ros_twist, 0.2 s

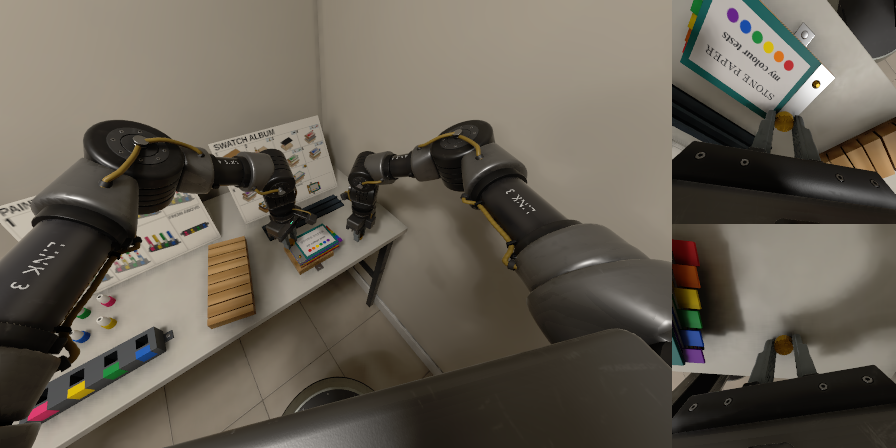R 604 -202 815, 0 -1 -100, 66 -75 0, 24. L 583 39 869, 0 0 -100, -76 65 0, 24. Base. Head -12 49. Camera 127 -16 1452, 65 -13 -75, -20 -98 0

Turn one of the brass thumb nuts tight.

right_twist: {linear: {x: 0.000, y: 0.000, z: 0.000}, angular: {x: 0.00, y: 0.00, z: 0.00}}
right_gripper: {position: 0.018}
left_twist: {linear: {x: 0.000, y: 0.000, z: 0.000}, angular: {x: 0.00, y: 0.00, z: -2.07}}
left_gripper: {position: 0.019}
cmd_vel: {linear: {x: 0.000, y: 0.000}, angular: {z: 0.00}}
head: {pan: 0.00, tilt: 0.00}
